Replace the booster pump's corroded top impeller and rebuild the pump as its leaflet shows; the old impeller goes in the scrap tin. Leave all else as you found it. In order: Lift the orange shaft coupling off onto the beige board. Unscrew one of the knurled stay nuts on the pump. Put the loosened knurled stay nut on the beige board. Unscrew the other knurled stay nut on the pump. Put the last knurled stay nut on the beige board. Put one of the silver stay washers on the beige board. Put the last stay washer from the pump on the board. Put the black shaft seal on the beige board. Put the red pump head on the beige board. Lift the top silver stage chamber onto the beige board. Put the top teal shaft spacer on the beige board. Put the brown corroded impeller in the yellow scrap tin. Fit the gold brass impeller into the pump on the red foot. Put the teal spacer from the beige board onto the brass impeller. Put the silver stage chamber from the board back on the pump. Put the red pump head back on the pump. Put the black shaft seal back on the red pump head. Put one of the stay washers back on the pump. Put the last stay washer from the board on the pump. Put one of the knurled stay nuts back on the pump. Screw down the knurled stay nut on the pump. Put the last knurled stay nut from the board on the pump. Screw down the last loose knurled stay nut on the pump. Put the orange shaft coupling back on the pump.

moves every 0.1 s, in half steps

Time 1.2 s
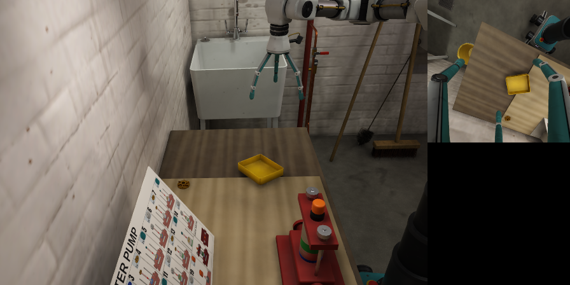C533 R547629532500600500486500401175t500404700i583548700m417548700e629572570

R502498498
R503494490500498500500t500506500i495497500m505497500
R503490480500494500500t500512500i490494500m510494500
R502488478t500512500i490494500m510494500
R501492484t500511500i491495500m509495500
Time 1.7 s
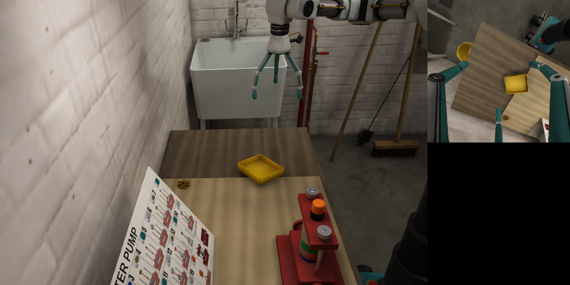C533 R547628530500600500489500401156t500416700i573542700m427542700e628572570

R503496492500498500500t500511500i490495500m510495500
Rt500511500i491495500m509495500
Rt500511500i491495500m509495500
Rt500511500i491494500m509494500
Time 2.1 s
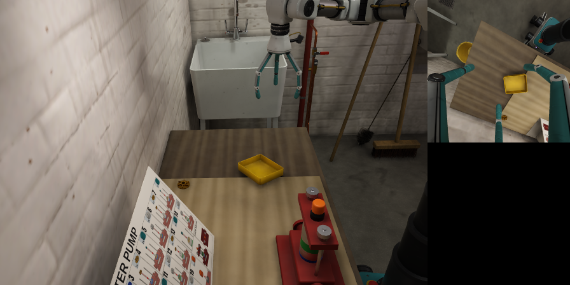C533 R547628530500600500489500401129t500430700i562536700m438536700e628572570

Rt500511500i491494500m509494500
R500496496t500511500i490494500m510494500
R502494494t500511500i490495500m510495500
Rt500511500i490495500m510495500
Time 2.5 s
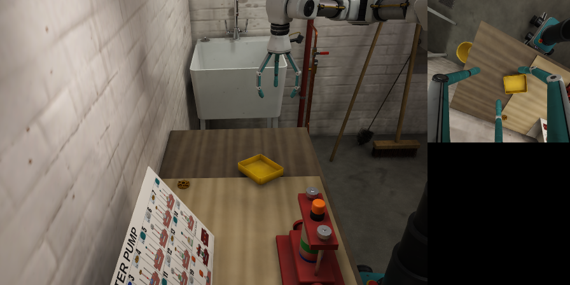C533 R547628530500600500489500401099t500445700i549528700m451528700e627572570

Rt500512500i490494500m510494500
Rt500512500i490494500m510494500
Rt500512500i490494500m510494500
Rt500512500i489494500m511494500
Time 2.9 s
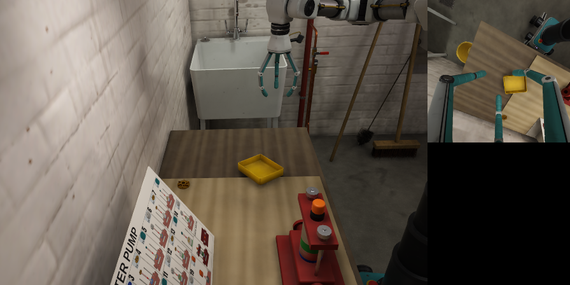C533 R547627529500600500489500401069t500461700i536521700m464521700e627572570

Rt500511500i489494500m511494500
Rt500506500i491495500m509495500
R499498490500498500500t500504500
R490498475498494502500t500508498i492495498m508495498
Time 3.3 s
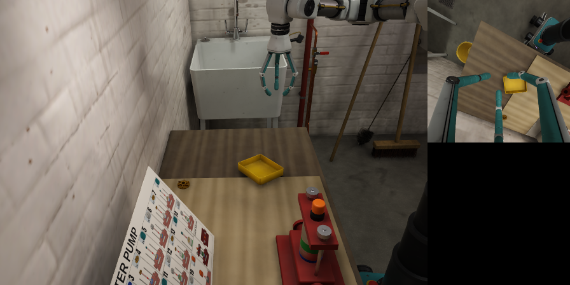C533 R547627529500600500489500401045t500471700i525515700m475515700e627572570

R479496452494488502500t500501500i499499500m501499500e476504492
R469494428490480503500e461504485
R461492403486472503500e445504478
R455488378484466505500t500499500e432504471
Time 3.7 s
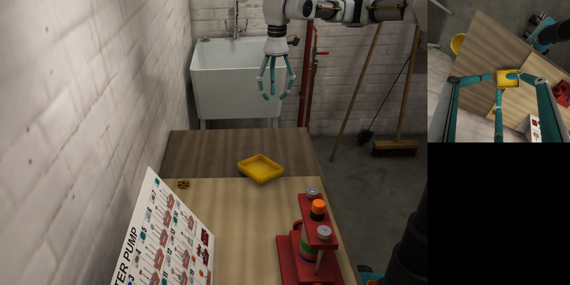C533 R542627518499600494500494400041t500473700i523513700m477513700e620573567

R450482356483460507500e419500462
R452474334483454507500e407494453
R455466316483448509500e398484442
R464460303483444509500e393474432
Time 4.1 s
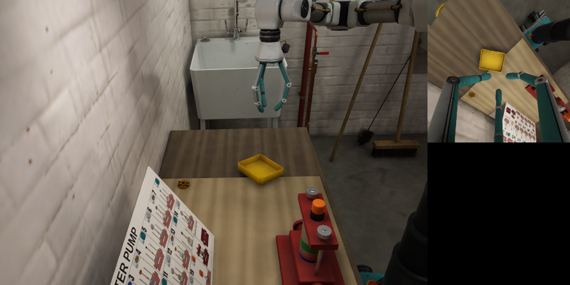C533 R533623490499599484527485405041t500473700i523513700m477513700e603572558

R475454296485440509500e391464422
R489452293487436509500e392450412
R503452294491434509500e395436402
R519452299495436510500e402424393
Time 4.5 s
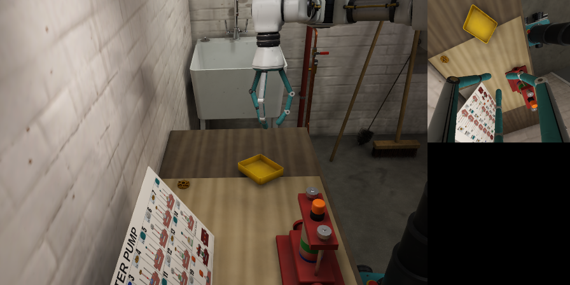C533 R530616454501597477562481424041t500473700i523513700m477513700e582564542

R532456308501436510500e412416387
R543464323503438510500e424410382
R550474339507442511500e440408383
R554482360509446509500e454408384
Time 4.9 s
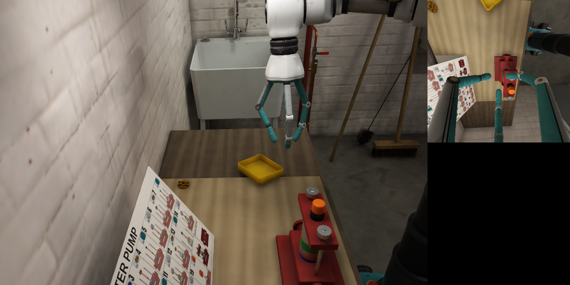C533 R536609422504598480587486452041t500473700i523513700m477513700e568548520

R557492378513450509500e466408383
R554500398513454509500e480412392
R548504415515460509500e489422399
R543508433516466507500e497434410
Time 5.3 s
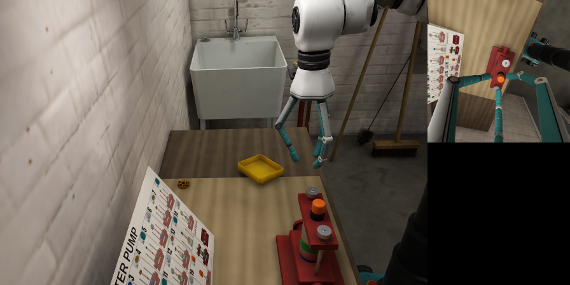C533 R545609403503599490598494479041t500473700i523513700m477513700e563532499

R536510448514472507500e502444422
R529510462512476505500e505452436
R522510474510482505500e506464450
R515506481508488505500e505476464
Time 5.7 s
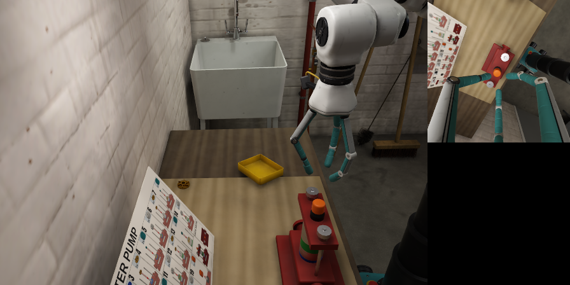C533 R550611396501600498600499494041t500473700i523513700m477513700e563522486

R509504487504494502500e503488480
R504500494
hold
hold
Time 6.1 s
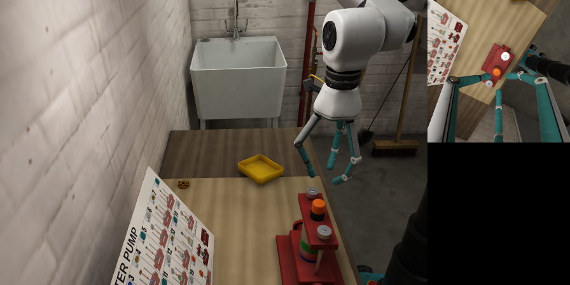C533 R551612395500600500600500497041t500473700i523513700m477513700e564521484

hold
hold
hold
R504498502 B502500503
R506498506500502500500 B504500507
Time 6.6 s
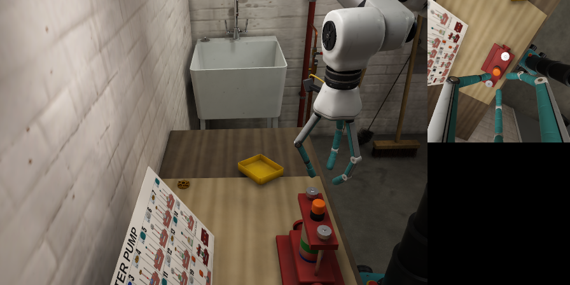C533 R551612395500600500600500496041t500473700i523513700m477513700e563521484

R507500513500504500500 B505500511
R509500517500506500500 B506500513
R512498519500508500500 B508500515
R512498519500508500500 B508500516
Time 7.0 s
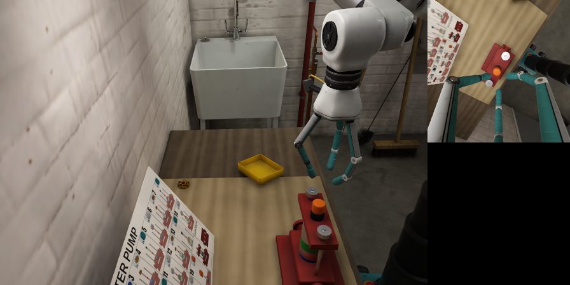C533 R551612394500600500600500497041t500473700i523513700m477513700e559520484

R512500519500508500500 B508500515
R512500518 B507500513
R510498514500504500500 B505500510
R507498507500504500500 B503500507
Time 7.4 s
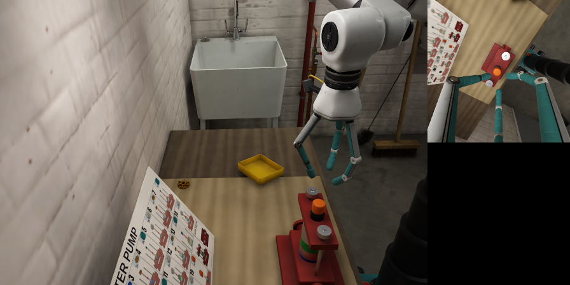C533 R551612395500600500600500497041t500473700i523513700m477513700e555520484

hold
R504498499
hold
hold
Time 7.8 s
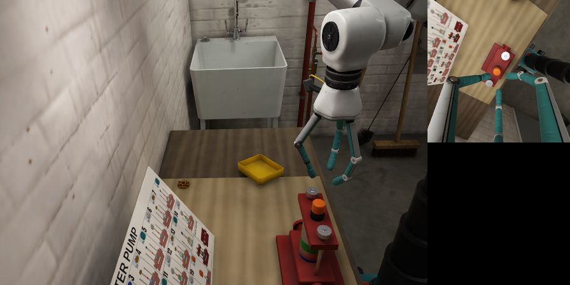C533 R551612395500600499600500496041t500473700i523513700m477513700e554519484

hold
hold
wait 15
Re502508502
R502496498e503512505
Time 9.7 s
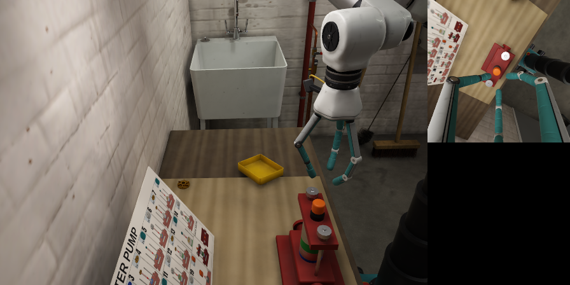C533 R551612395500600499600500496041t500473700i523513700m477513700e554520484

Re503516505
Re505516505
Re505520505
R503498496e505524505
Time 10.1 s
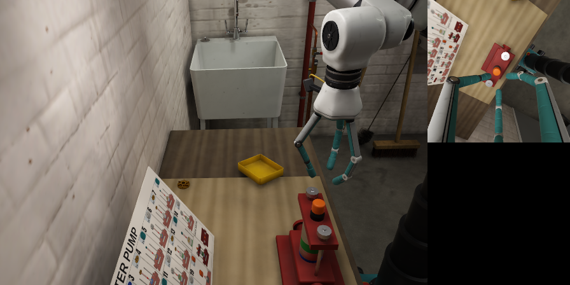C533 R552612395500600499600500497041t500473700i523513700m477513700e555522485

Re505526505
Re506526503
Re506528503
Re506528503
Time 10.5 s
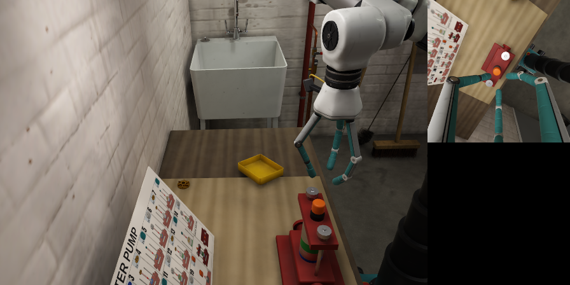C533 R551612395500600499600500496041t500473700i523513700m477513700e556527486

Re506530503
Re506532503
Re504534503
Re504532503
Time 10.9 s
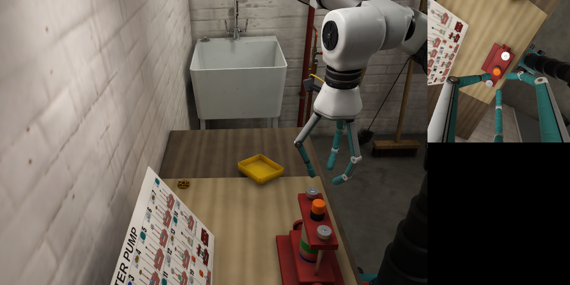C533 R551612395500600499600500496041t500473700i523513700m477513700e557532486

Re504532503
R502500498e502530502
Re502528500
hold
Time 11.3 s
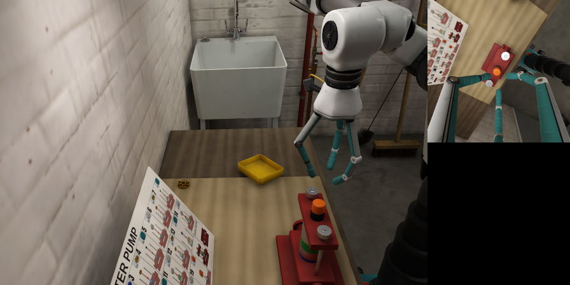C533 R551612395500600499600500496041t500473700i523513700m477513700e558537486

Re500518500
R503500496
hold
hold
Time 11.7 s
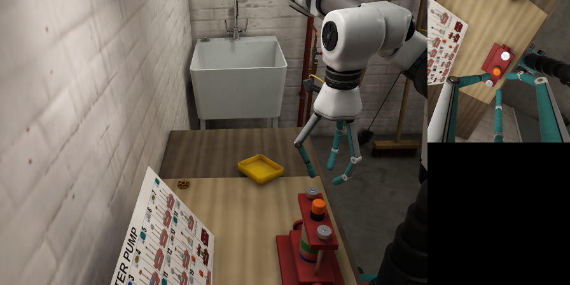C533 R551612395500600499600500496041t500473700i523513700m477513700e558539486

hold
R497520495
R491542493
R491564493
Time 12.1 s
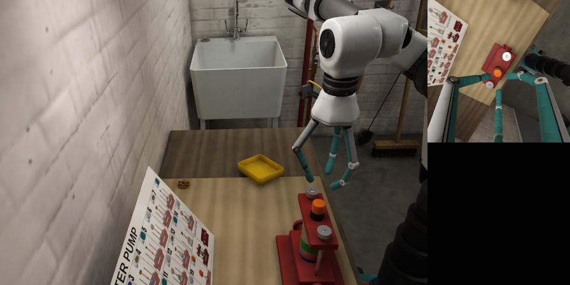C533 R550616394500600500600500496041t500473700i523513700m477513700e557541486

R495574493
R499578496e484534498
R500576498
R502560498
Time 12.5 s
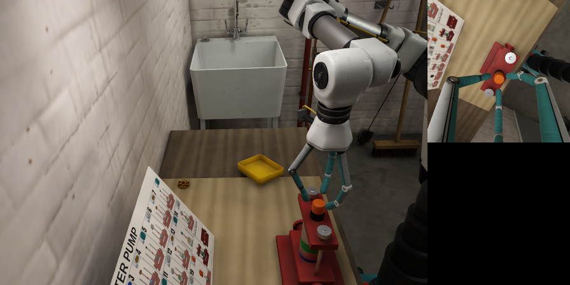C533 R550630394500600500600500497041t500473700i523513700m477513700e554547485

R502542498
R502522498
hold
R502502498
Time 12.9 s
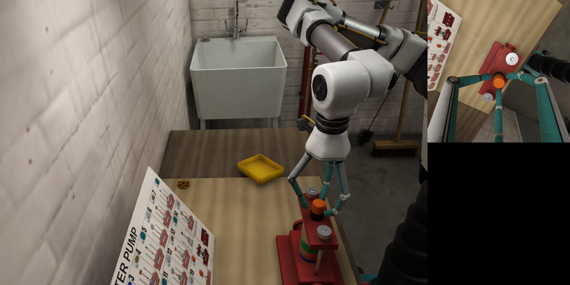C533 R550634394500600499600500496041t500473700i523513700m477513700e553550485

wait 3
Rt500503500i497498500m503498500
Rt500505500i495497500m505497500
Rt500505500i495497500m505497500
Rt500505500i495497500m505497500
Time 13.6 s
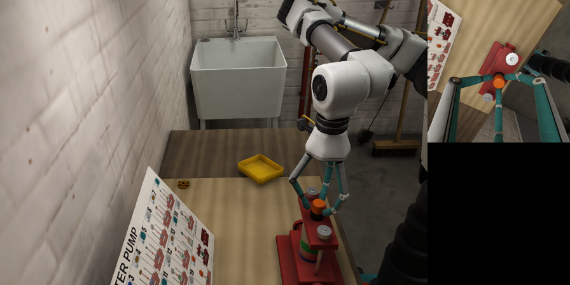C533 R550634394500600499600500496031t500477700i519511700m481511700e553550485

Rt500505500i495497500m505497500
Rt500505500i495497500m505497500
Rt500505500i499500500m501500500
Rt500507497i490495496m510495496
Rt500514494i480489491m520489491
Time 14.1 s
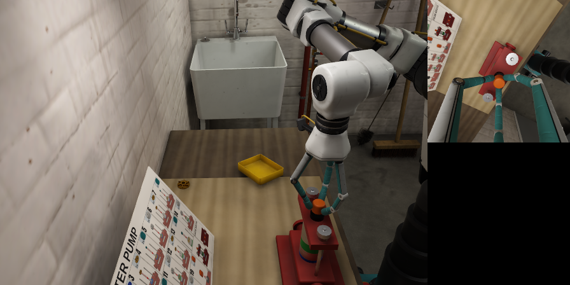C533 R550634394500600499600500496023t500482700i516509700m484509700e553550485

Rt500520492i472484487m528484487
Ri473485488m527485488
R502492498
R502488498
R502484498
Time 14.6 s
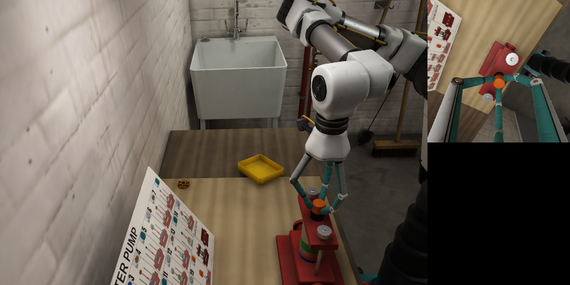C533 R550634394500600500600500496021t500483698i515508699m485508699e553550485

R503480496
R503478496
R503478496
hold
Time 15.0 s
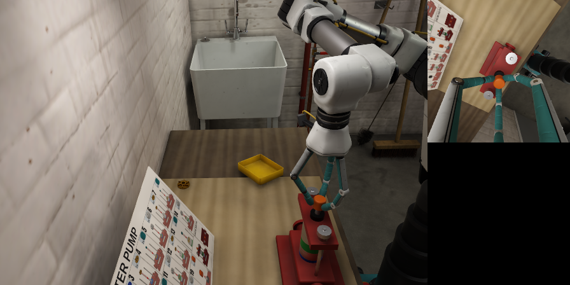C533 R550631394500600499600500496021t500484698i515508699m485508699e553549485

R502496498
hold
hold
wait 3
R502500498
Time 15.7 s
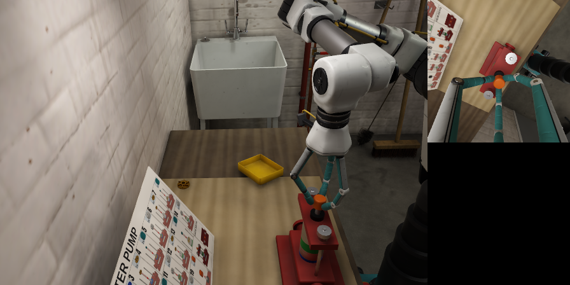C533 R550631394500600500600500496021t500484698i515508699m485508699e553549485

hold
hold
R502478500502504500500t500515495i478488491m523488491
R499458504502508500500t500512496i481490492m519490492e511476506
R491446521500516500500t500510497i483491493m517491493
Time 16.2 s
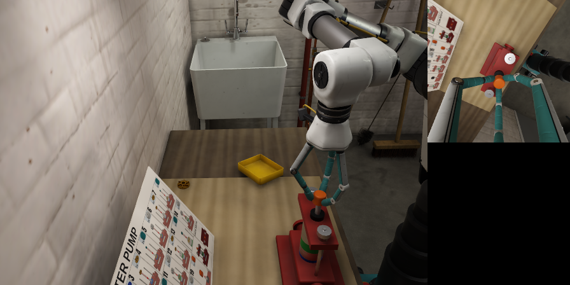C533 R549627395500600500600500493021t500483698i515509699m485509699e554547485

R479452543500524500500t500509497i484492494m516492494
R460474573500538500500t500508498i486493495m515493495
R449498595500550500500m514493495e515498585
R443522606500562500500t500507498i487494495m513494495e518504594
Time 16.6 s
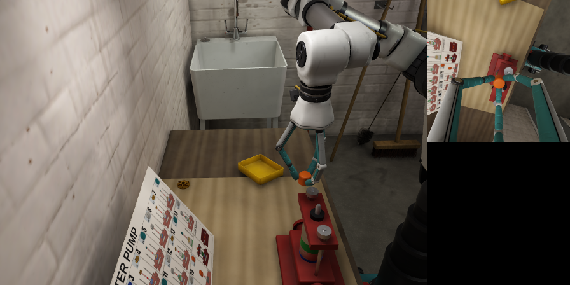C533 R542623408500600500595500470022t500483699i515509699m485509699e557544496

R442536608502568500500i487494496m513494496e518510590
R443546606502576500500t500507498e517516584
R443552604502580500500i488494496m512494496e518520580
R443558602500584500500e519522574
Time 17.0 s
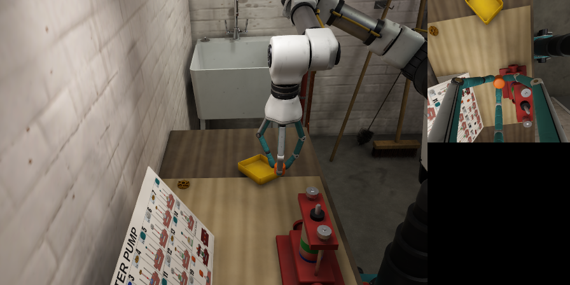C533 R531632427500600500571500430022t500483699i515509699m485509699e560546512

R446562601500586500500e519524570
R446564599502586500500e518526564
R448566597502586500500e517530559
R449570595502586500500e516530553
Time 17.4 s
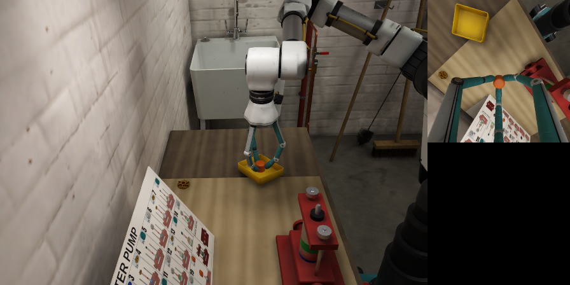C533 R522644445501600500526500403022t500483699i515509699m485509699e563551523

R449574595502584500500
R449576593502580502500
R451580590502576502500
R454586586502570502500
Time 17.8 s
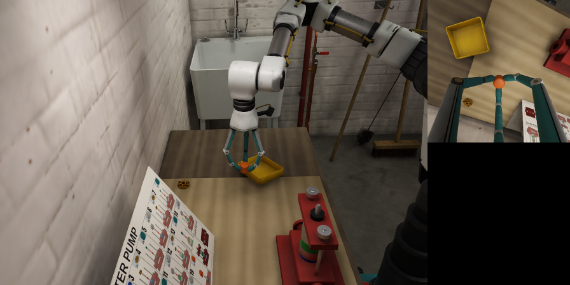C533 R512658462501600500478500403022t500483699i515509699m485509699e565557531

R457590580500564500500e502546527
R463594567500554500500e496546515
R472594550500542502500
R485590528502526502500
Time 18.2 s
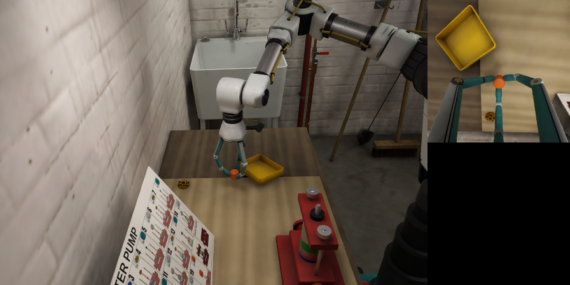C533 R506675473501600500448500414022t500483699i515509699m485509699e565565535

R496582512
R500560502
R502540498
R502520498t500506499i488495496m512495496
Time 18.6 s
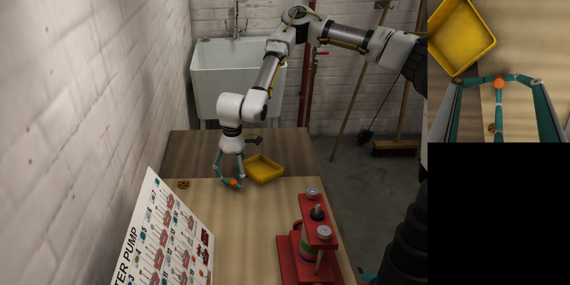C533 R505686475500600500446500416022t500483699i515509699m485509699e563572534

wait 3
Rt500503499i494497498m506497498
Rt500500499i500500501m500500501
Rt500499500i501501500m499501500
R502498498t500499500i501501500m499501500
